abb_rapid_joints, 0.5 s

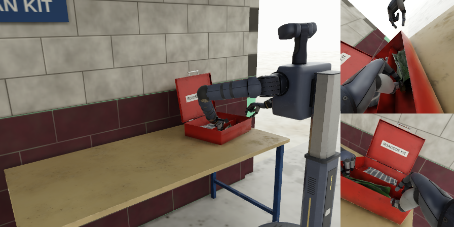R joints 34 65 -63 114 -3 -21 86, 538 -204 142, 38 39 -84, 86 18 47, 13, tips 15 27 125, 15 67 125, 6 43 74, -10 41 66, -21 39 59. L joints 82 32 -123 82 10 8 64, 574 53 59, 20 -23 -95, -33 90 -29, 0, tips 15 -37 125, 17 -53 126, 7 -45 63, -10 -43 56, -22 -42 51. Torso joints 782. Base. Camera -775 1375 697, 80 -54 -25, -56 -82 -4
T_ROB_R: MoveAbsJ [33.7,65.2,-63.1,113.6,-2.7,-20.6,85.8], vmax, fine, tool0;
T_ROB_R: g_MoveTo 12.7;
T_ROB_R: Set_thumb [14.9,27.3,124.6];
T_ROB_R: Set_index [15.2,66.7,125.3];
T_ROB_R: Set_middle [6.4,43.3,74.2];
T_ROB_R: Set_ring [-9.8,40.6,66.4];
T_ROB_R: Set_little [-21.0,39.5,59.3];
T_ROB_L: MoveAbsJ [81.5,31.5,-123.2,82.4,9.6,7.6,64.2], vmax, fine, tool0;
T_ROB_L: g_MoveTo 0.0;
T_ROB_L: Set_thumb [15.2,-37.5,125.0];
T_ROB_L: Set_index [16.6,-52.5,125.9];
T_ROB_L: Set_middle [6.6,-44.8,62.7];
T_ROB_L: Set_ring [-10.0,-43.4,55.7];
T_ROB_L: Set_little [-21.8,-41.8,51.1];
Set_torso [782.4];
Set_base [0.0,0.0,0.0];

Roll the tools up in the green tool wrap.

T_ROB_R: MoveAbsJ [63.9,62.5,-90.5,105.9,22.4,-12.8,61.0], vmax, fine, tool0;
T_ROB_R: g_MoveTo 12.6;
T_ROB_R: Set_thumb [14.9,27.2,124.7];
T_ROB_R: Set_index [15.3,67.0,125.9];
T_ROB_R: Set_middle [6.3,43.3,74.3];
T_ROB_R: Set_ring [-9.9,40.6,66.5];
T_ROB_R: Set_little [-21.4,39.5,58.7];
T_ROB_L: MoveAbsJ [81.3,31.1,-124.2,81.5,10.2,10.3,65.2], vmax, fine, tool0;
T_ROB_L: Set_thumb [16.8,-57.7,117.3];
T_ROB_L: Set_index [20.2,-31.9,117.2];
T_ROB_L: Set_middle [6.6,-44.8,62.6];
T_ROB_L: Set_ring [-10.1,-43.7,55.5];
T_ROB_L: Set_little [-21.1,-41.0,51.8];
